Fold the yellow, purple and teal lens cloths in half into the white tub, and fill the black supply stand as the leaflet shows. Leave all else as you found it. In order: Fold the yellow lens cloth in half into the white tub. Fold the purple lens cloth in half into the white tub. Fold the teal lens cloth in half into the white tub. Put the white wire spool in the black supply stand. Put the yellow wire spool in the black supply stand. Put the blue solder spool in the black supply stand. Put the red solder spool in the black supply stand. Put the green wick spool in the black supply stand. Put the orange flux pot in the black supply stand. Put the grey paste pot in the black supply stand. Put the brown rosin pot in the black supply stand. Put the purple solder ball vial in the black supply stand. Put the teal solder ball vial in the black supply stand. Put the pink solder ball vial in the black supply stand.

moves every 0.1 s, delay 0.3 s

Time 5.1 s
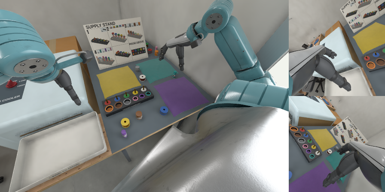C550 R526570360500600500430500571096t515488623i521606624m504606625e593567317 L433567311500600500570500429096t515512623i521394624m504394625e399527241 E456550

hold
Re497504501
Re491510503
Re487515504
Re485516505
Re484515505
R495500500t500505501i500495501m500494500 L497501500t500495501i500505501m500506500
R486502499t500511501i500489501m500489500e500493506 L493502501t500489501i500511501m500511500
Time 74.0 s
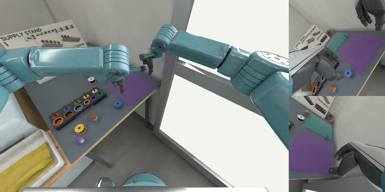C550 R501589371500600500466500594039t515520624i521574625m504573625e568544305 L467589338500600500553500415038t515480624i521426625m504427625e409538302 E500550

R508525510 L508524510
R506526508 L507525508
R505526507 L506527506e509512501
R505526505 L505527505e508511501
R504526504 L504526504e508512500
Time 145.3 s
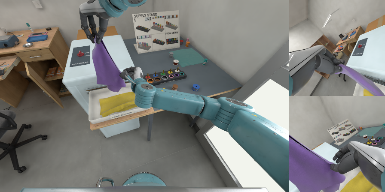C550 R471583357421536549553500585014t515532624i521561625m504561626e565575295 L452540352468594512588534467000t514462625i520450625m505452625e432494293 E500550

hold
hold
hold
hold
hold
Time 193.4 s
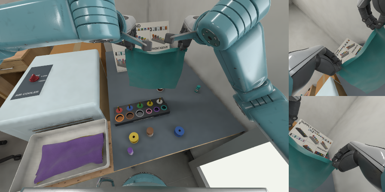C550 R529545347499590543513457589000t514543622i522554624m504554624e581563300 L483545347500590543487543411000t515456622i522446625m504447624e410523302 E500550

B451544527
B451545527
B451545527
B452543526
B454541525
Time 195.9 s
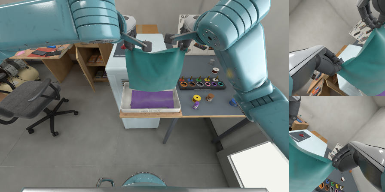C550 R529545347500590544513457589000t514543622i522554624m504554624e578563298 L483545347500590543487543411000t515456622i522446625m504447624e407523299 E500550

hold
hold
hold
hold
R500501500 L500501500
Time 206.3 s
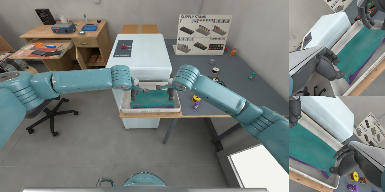C550 R529606344500600495512505599032t515523624i521570625m504570625e589575287 L483606343500600495488495401032t515477624i521430625m504430625e409552300 E500550

R500487506 L500487505
R500491504502500500500 L500491504502500500500
hold
L500498501
hold
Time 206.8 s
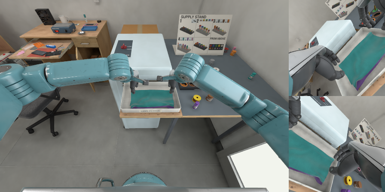C550 R529597347500600500512500599032t515523624i521570625m504570625e588572290 L483598346500600500488500401032t515477624i521430625m504430625e409548300 E500550

R500500500 L500500500
L499500499
L492499494501503500500e488496496
L483498488503506499500e476495490
L473496483504508498500
L467496478505510498500
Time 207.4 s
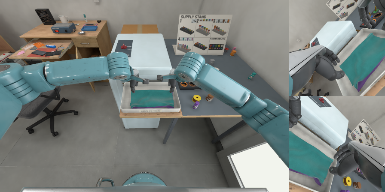C550 R529597347500600500512500599032t515523624i521570625m504570625e588572290 L481597346500600501486501401032t515477624i521430625m504430625e407548300 E500550

L465495476505511498500
L465495476505512498500
L465496477505512498500
L464496476505511498500
L464495476505511498500
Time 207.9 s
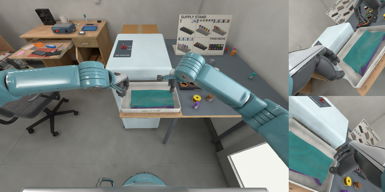C550 R529597347500600500512500599032t515523624i521570625m504570625e588572290 L467595336504600509471510405032t515477624i521430625m504430625e384547285 E500550

L466495477505511498500
L470496480504510498500
L474497483503508498500
L480498487503506499500
L486498491502504499500
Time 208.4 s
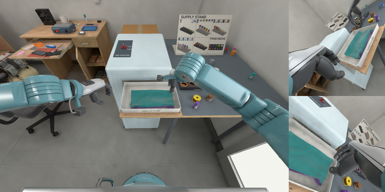C550 R529597347500600500512500599032t515523624i521570625m504570625e588572290 L447592323511598518451521416032t515477624i521430625m504430625e366543259 E500550

L493499495
L498500499500501500500
hold
hold
hold
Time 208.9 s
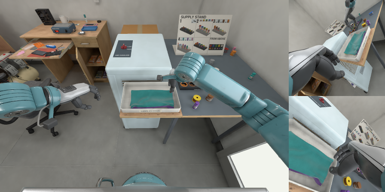C550 R529597347500600500512500599032t515523624i521570625m504570625e588572290 L441591319514597521445525420032t515477624i521430625m504430625e362541247 E500550

B505496497
B513489491
B522480484
B529473479
B536467475
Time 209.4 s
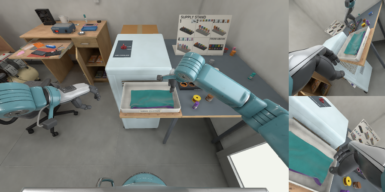C550 R529597347500600500512500599032t515523624i521570625m504570625e589572291 L441591319514597521445525420032t515477624i521430625m504430625e363541248 E500550

B541462471
B544458468
B545457467
B546457467
B544459468
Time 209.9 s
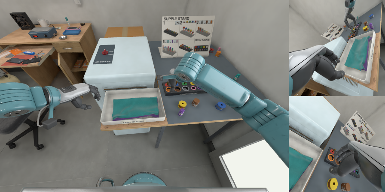C550 R529597347500600500512500599032t515523624i521570625m504570625e588572290 L441591319514597520445525420032t515477624i521430625m504430625e362541248 E500550

B541462470
B536467474
B529473479
B522480484
B514487490
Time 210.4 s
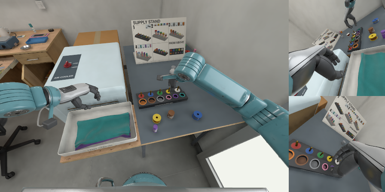C550 R529597347499600500512500599032t515523624i521570625m504570625e587572289 L441591319514597520445524420032t515477624i521430625m504430625e362541247 E500550

hold
hold
hold
hold
hold
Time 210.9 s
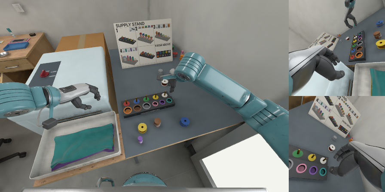C550 R529597347500600500512500599032t515523624i521570625m504570625e588572290 L441591319514597520445525420032t515477624i521430625m504430625e362541248 E500550

hold
hold
R500500508500498500500t500496500i500504500m500504500
R501501517500495500500t500491500i500509500m500509500
R502503526500492500500t500486500i500514500m500514500
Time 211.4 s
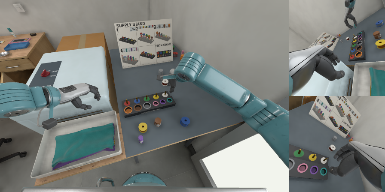C550 R529597347500600500512500599032t515523624i521570625m504570625e588572290 L441591319514597520445525420032t515477624i521430625m504430625e362541248 E500550

R502505532500490500500t500487500i500513500m500513500
R502508536500490500500
R501510536501492500500
R501512535501494500500
R501514534
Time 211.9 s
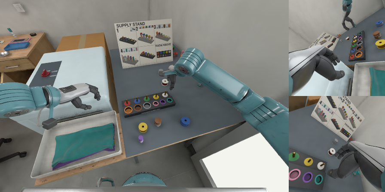C550 R530599359500600499500501600059t515510624i521584625m504585625e586569292 L441591319514597520445525420032t515477624i521430625m504430625e362541248 E500550

R500517533
R499520531501499500500
R499525525
R500529519
R500528511
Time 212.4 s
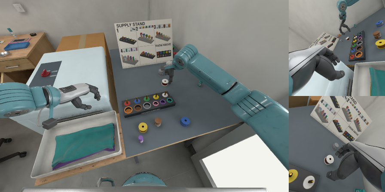C550 R530608379500600499492501600064t515507624i521586625m504587625e576568297 L441591319514597520445525420032t515477624i521430625m504430625e362541248 E500550

R500525505
R499519501
R500513500
R500507500
hold
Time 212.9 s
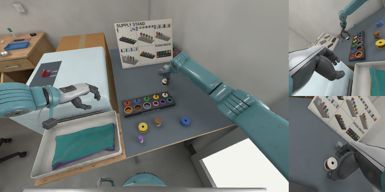C550 R530620385500600500492500600064t515507624i521586625m504587625e569570298 L441591319514597520445525420032t515477624i521430625m504430625e362541248 E500550

hold
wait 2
Rt500505500i500497500m500497500
Rt500507500i500495500m500495500
Ri500495500
Rt500505500i500495500m500495500
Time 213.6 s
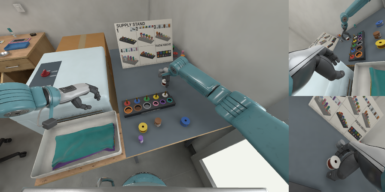C550 R530623385500600500492500600061t515509624i521585625m504585625e568571297 L441591319514597520445525420032t515477624i521430625m504430625e362541248 E500550

Rt500504500i500495500m500495500
Rt500504500i500495500m500495500
Ri500495500m500495500
Rt500503500i500495500m500495500
Rt500503500i500495500m500495500
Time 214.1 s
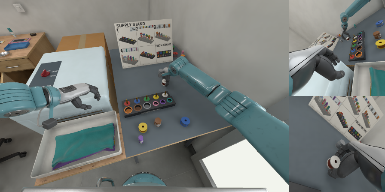C550 R530623385500600500492500600046t515517624i521577625m504578625e568571297 L441591319514597520445525420032t515477624i521430625m504430625e362541248 E500550

Rt500503500i500495500m500495500
Rt500503500i500495500m500495500
Rt500498500i500500499m500495500
Ri500501500m500495500
Rm500495500
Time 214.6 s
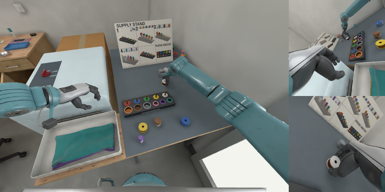C550 R530623385500600500492500600037t515519624i521572626m504571625e568571297 L441591319514597520445525420032t515477624i521430625m504430625e362541248 E500550

Rt500505500i500497500m500500499
Rt500509499i500494499m500500499
Rt500508499i500495499
Ri500495499m500498499
Rt501507499m500497499
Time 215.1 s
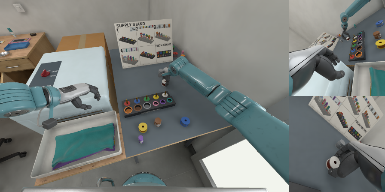C550 R530623385500600500492500600035t515520624i521571625m504569625e568571297 L441591319514597520445525420032t515477624i521430625m504430625e362541248 E500550

Rt501508499i500494499m500496499
hold
R500499500t501509499i499493499
R500494500t501510499
R500487499e506493502
R500480497
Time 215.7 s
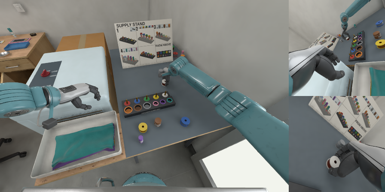C550 R530622385500600500492500600034t515520624i521570625m504568625e568571297 L441591319514597520445525420032t515477624i521430625m504430625e362541248 E500550

R500476494
R499477489t500511498i500493498
R498480483
R497485478t500512498i500492498
R497489475t501513497m500496499
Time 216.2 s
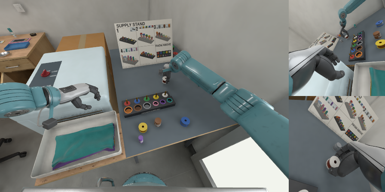C550 R530612381500600500492500600034t515520624i521570625m504568625e573568297 L441591319514597520445525420032t515477624i521430625m504430625e362541248 E500550

R497493474
R497497474
R497498474t501512498i500491498
R497499474
R497501477
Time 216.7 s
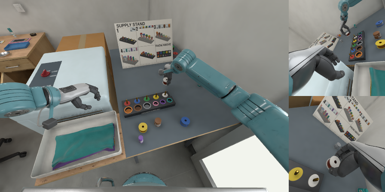C550 R528607368500600501492499600033t515520624i521570625m504568625e582571293 L441591319514597520445525420032t515477624i521430625m504430625e362541248 E500550

R498503482e508502495
R498505488
R499506494
R500504497
R500502499
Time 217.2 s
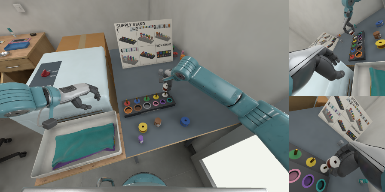C550 R527608358500600500492500600033t515520624i522570625m504567625e586573290 L441591319514597520445525420032t515477624i521430625m504430625e362541248 E500550

hold
hold
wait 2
R500500501
R500500502
R500502502
